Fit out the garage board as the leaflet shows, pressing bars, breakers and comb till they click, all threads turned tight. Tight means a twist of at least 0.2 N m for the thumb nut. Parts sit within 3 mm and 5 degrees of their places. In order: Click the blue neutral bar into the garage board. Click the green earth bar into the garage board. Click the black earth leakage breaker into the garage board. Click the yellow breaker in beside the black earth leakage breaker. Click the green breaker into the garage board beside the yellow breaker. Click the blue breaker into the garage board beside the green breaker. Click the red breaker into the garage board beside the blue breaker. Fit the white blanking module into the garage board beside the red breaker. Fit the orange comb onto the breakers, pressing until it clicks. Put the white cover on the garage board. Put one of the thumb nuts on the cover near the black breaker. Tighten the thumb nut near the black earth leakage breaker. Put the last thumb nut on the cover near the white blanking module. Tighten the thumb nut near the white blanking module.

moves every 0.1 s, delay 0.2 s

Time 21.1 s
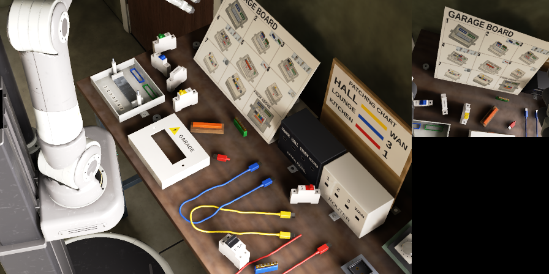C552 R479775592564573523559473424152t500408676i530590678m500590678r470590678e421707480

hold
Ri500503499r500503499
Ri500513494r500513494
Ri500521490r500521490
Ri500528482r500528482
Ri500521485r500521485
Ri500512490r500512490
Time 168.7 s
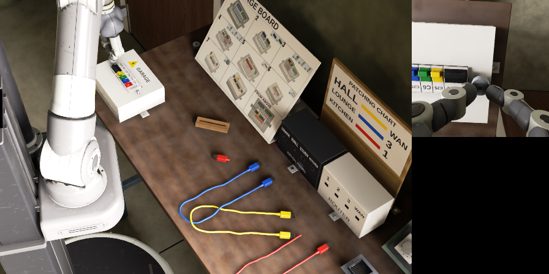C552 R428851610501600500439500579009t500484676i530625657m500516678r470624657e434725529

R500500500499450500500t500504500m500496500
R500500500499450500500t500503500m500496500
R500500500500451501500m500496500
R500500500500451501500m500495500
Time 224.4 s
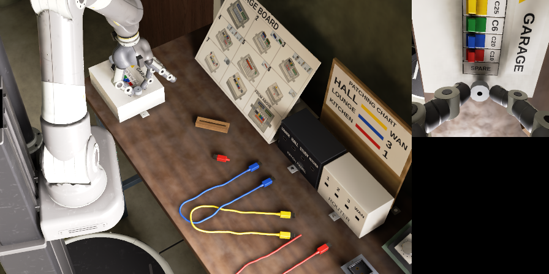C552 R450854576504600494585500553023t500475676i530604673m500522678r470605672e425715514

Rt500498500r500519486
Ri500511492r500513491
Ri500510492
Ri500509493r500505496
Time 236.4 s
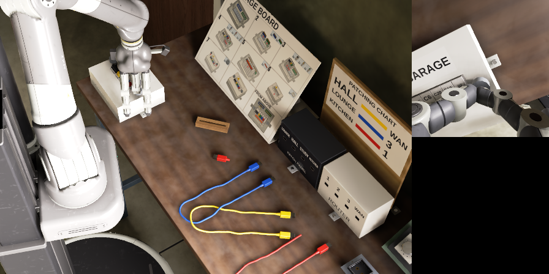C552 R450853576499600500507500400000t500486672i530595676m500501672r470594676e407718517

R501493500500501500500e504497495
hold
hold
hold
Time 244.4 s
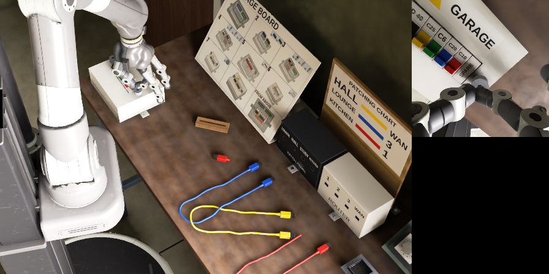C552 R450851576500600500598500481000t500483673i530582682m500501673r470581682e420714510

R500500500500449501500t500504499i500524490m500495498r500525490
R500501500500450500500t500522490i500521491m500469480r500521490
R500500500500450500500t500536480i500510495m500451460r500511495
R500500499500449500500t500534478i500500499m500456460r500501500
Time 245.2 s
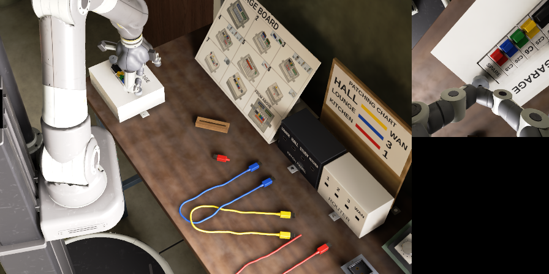C552 R450851576500600500518500598000t500485671i530600673m500501672r470601674e427713508

R500500500500449500500t500505497i500491503m500490494r500491504
R501501500500449500500t500500499i500491503m500498499r500491503e504501500
R500501500500449500500t500494501i500491503m500506503r500491503
R499500500500450500500t500491503i500499501m500511505r500499500
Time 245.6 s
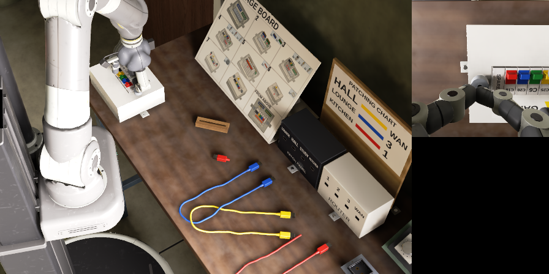C552 R450851576500600500443500582000t500484671i530589678m500502672r470590678e431713507

R500500499500450500500i500512496r500511496
R501500499500449500500t500511496i500520492m500484491r500520492
R501500500500449500500t500530485i500518492m500459470r500518492
R500500500500450500500t500539477i500507496m500449456r500508496
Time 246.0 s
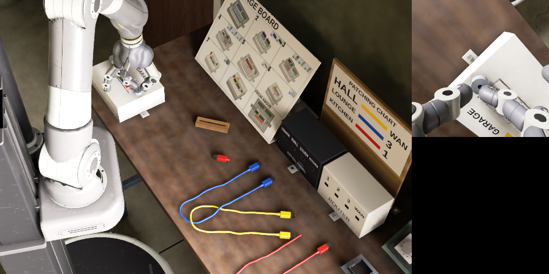C552 R450852576500600500401500517010t500477673i530586680m500510676r470586680e434713507

R500501500500453500500t500531481i500495502m500461467r500496502
R500507500500471500500t500524486i500491504m500468475r500491504
R500511500500494500500t500519490i500491504m500474482r500491504
R499508500500521500500t500513493i500491504m500481487r500491504e495502507
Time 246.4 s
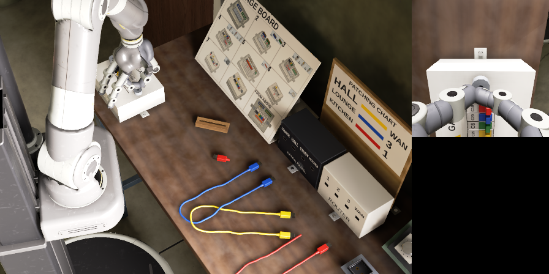C552 R450852576500600500418500443000t500485671i530600673m500500671r470601673e437714506

R500503500500542500500t500517492i500491503m500476485r500491504e490500505
R500504500500551500500t500531481i500497501m500459466r500496501
R500503499500553500500t500532481i500502499r500501499
R500503498500552500500t500533481i500505498m500458466r500505498
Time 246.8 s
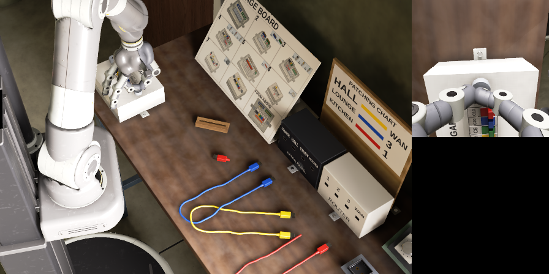C552 R450854576500600500407500464000t500484671i530589678m500501670r470590678e436714508

R500503498499552500500t500533482i500505498r500505498
R499503498499552501500i500504499m500457467r500504499
R499503498500552501500t500533482m500457466r500502499
R499504499500552500500m500456466e489501505
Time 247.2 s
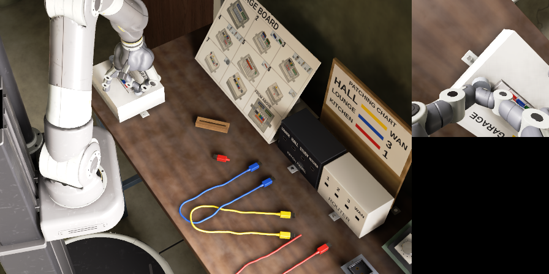C552 R450854576501600500409500542000t500485670i530591677m500501670r470592677e433714509

R498504499500552500500t500534481m500456465
R498504499500552500500
R498504500500552501500r500501500
R498504500500552501500t500535480m500455464
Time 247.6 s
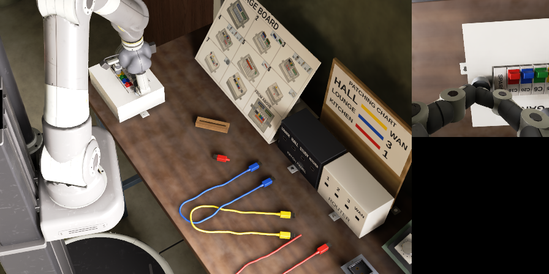C552 R451854576500600500466500594000t500485672i530594677m500500671r470594677e429714510

R498504500500552500500
R498504501500552500500
R499505501500552500500e488503507
R499505501500552500500e487503507
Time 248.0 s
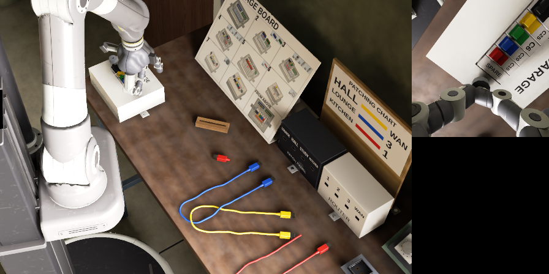C552 R450854575500600500543500590000t500484672i530594677m500500672r470595676e425714511

R499505502500552500500e488502506
R499505502500552500500e488503507
R499505502500552499500e487503507
R500505502500552499500e487503507
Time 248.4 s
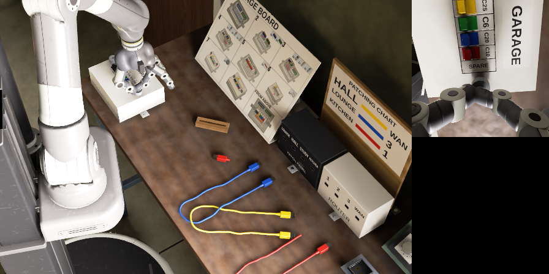C552 R450854575500600500595501533000t500484672i530594677m500500672r470595676e421715513

R500505502500552500500e486504507
R501505502500552500500e485505507
R501505502500552499500e484505508
R501505501500552499500e482506509
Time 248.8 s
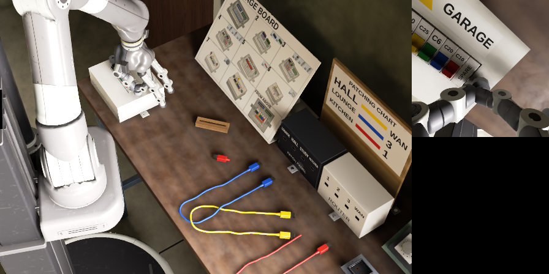C552 R450854575499600500590501456000t500485672i530594677m500500672r470595676e415716514

R501505501500551499500
R501505501500547499500
R501505501500544500500e491505507
R502501500499533500500e500501502
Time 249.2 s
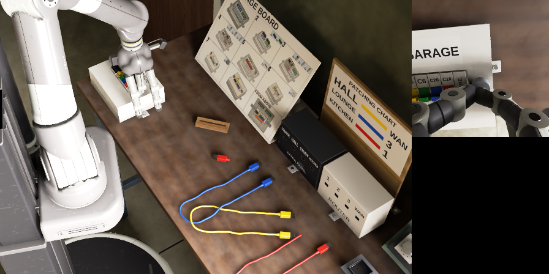C552 R450854576500600500532500405000t500485672i530594677m500500672r470595676e408718516

R502493500499515500500e506496493
R501490500m500455462e507494490
R500493499t500535479
R500498500
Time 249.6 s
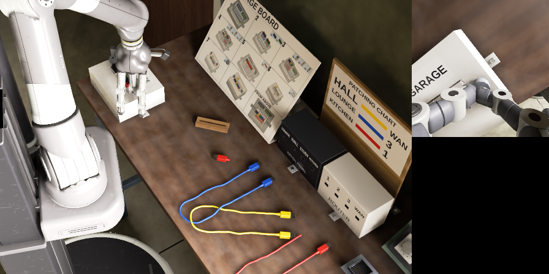C552 R450854576500600500487500401000t500485672i530594677m500500673r470595676e407718516

hold
hold
R500500500500478500500
R500500500500456500500
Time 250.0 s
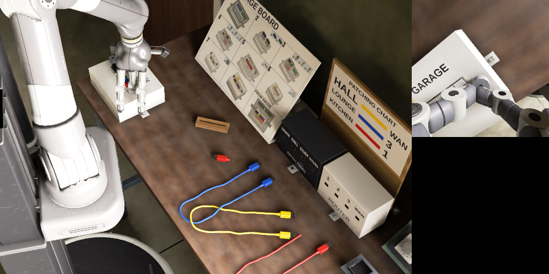C552 R450851576500600500486500401000t500485672i530594677m500501673r470595677e408717514

R500500500500450500500t500531483i500494502m500459468r500494502
R500500499500450500500t500526486i500491503m500465475r500491503
R500500500500449500500t500520490i500491503m500472482r500491503
R500500500500449501500t500515493i500491503m500479487r500491503
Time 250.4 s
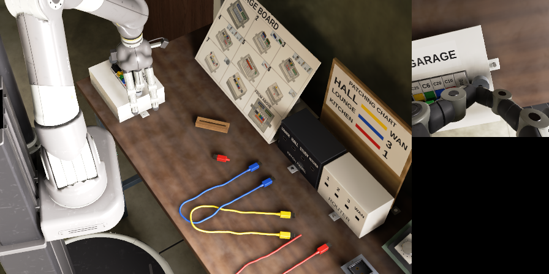C552 R450851576500600500538500407000t500485673i530593677m500501673r470594677e413715513

R500500500500450501500t500509496i500491503m500487493r500491503
R500500500501450500500t500503498i500491503m500495497r500491503
R500500500501449500500t500497500i500493502m500504501r500492502
R500500499500449500500t500494501i500506498m500509504r500506498
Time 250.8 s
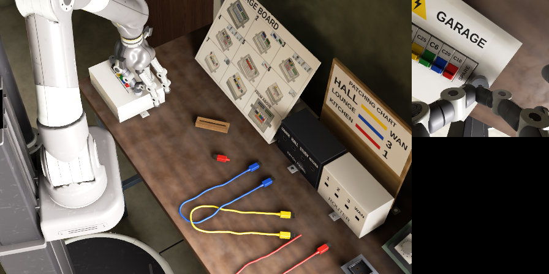C552 R450851576500600500592500462000t500484673i530582681m500501673r470583681e419714511

R500501500499450500500i500519493r500518494e506499500
R500501500500449500500t500504499i500526490m500495498r500526490
R500500500500449500500t500522490i500522490m500469480r500522490
R501500499500450500500t500536480i500511495m500451460r500511495
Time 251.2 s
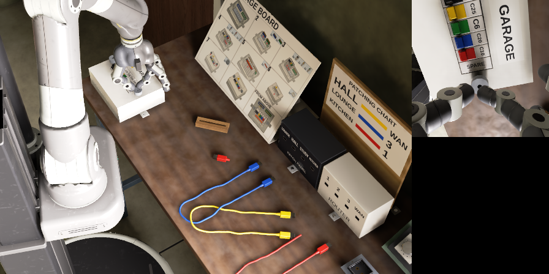C552 R450851576500600500592500539005t500479674i530583680m500508676r470584680e423714510

R500500499500450500500t500534479i500501500m500456461r500500499
R500500500500449500500t500528483i500491504m500462469r500491504
R500500500500449500500t500522487i500491504m500468476
R500500500500450500500t500516490i500491504m500475482r500491504e504500500
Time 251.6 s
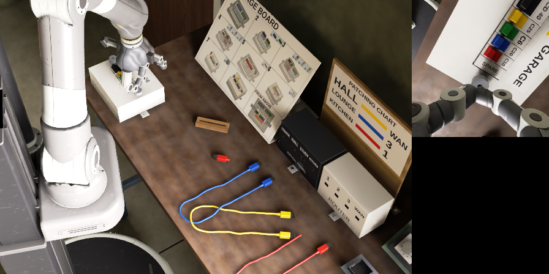C552 R450852576500600500537500593000t500485672i530604672m500501672r470604672e427713509

R500500500500450500500t500511494i500491504m500482488r500491504
R500501500500449500500t500505497i500491504m500490494r500491503
R501501499499449500500t500500499i500491503m500498499r500491503
R500500500500449500500t500494501i500491503m500507503r500491503
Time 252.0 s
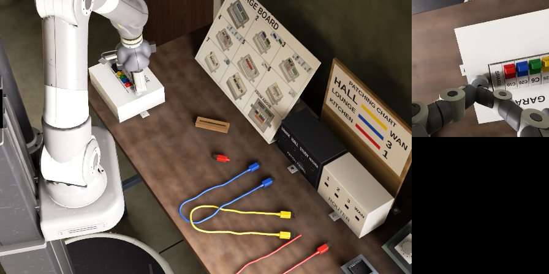C552 R450852576500600501460500592000t500484671i530593677m500501672r470592677e429713508

R499500500500449500500t500491503i500499500m500511505r500499501
R500500499500450500500i500511496r500512496
R500500500500450500500t500511496i500520492m500484491r500520492
R500500500500449500500t500530485i500518492m500459470r500518492e504501499
